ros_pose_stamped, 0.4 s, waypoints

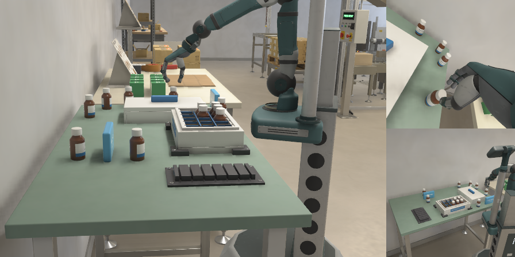R 499 44 118, 0 1 -100, 100 6 0, 37, tips 15 21 124, 21 73 126, 4 72 125. Base. Camera -110 1777 393, 28 -93 -26, -96 -29 2
pose: {position: {x: 0.4986, y: 0.0439, z: 0.1177}, orientation: {x: -0.687, y: -0.727, z: -0.002, w: 0.002}}
gripper: {position: 0.0366}
thumb: {thumb_x: 0.0147, thumb_y: 0.0211, thumb_z: 0.1244}
index: {index_x: 0.0208, index_y: 0.0731, index_z: 0.1258}
middle: {middle_x: 0.0038, middle_y: 0.0724, middle_z: 0.1252}
base: {forward: 0.0000, left: 0.0000, turn_left: 0.000}

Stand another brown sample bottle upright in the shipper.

pose: {position: {x: 0.4989, y: 0.0419, z: 0.0959}, orientation: {x: -0.686, y: -0.727, z: -0.002, w: 0.001}}
gripper: {position: 0.0369}
thumb: {thumb_x: 0.0148, thumb_y: 0.0209, thumb_z: 0.1244}
index: {index_x: 0.0208, index_y: 0.0732, index_z: 0.1258}
middle: {middle_x: 0.0038, middle_y: 0.0725, middle_z: 0.1252}
